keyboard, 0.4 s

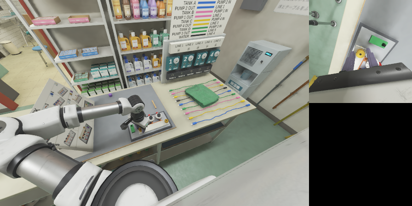R -84 562 309, 0 100 0, -85 0 53, 34. Base. Camera 630, 0 73 68, 100 0 0

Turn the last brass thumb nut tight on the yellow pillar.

> f1 q42
